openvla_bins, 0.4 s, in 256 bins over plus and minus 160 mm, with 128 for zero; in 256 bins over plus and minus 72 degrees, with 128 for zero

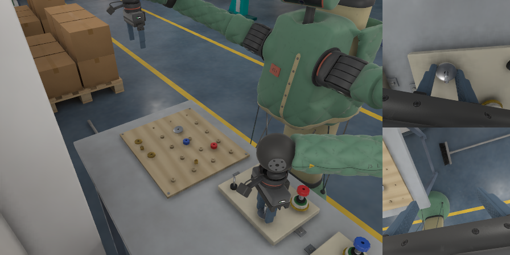R -226 -360 1195, 3 81 59, -51 -49 70, 110. L 196 224 763, 3 81 59, -28 -56 78, 36. Camera 1497, -3 -81 -59

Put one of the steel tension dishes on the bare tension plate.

128 128 128 128 128 128 255 128 128 128 128 128 128 119
